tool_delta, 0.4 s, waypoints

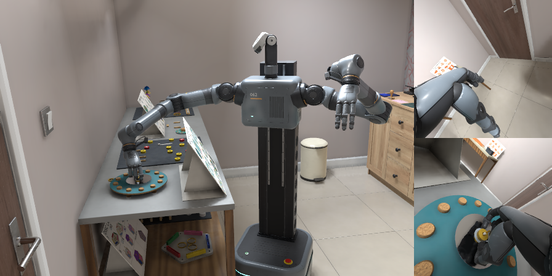R -366 700 1629, -1 100 0, 32 1 -95, 18, tips 17 23 107, 26 70 109, 6 43 75, -13 40 67. L 482 386 1338, 0 100 0, 40 0 92, 96, tips 17 13 122, 29 -106 123, 6 -107 125, -18 -107 121. Base. Camera 736, -2 30 95, 100 5 0

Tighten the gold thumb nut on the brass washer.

R501503500500500457501t500500500i500500500m500501499r500500500 L500500501500500500500 B500500500
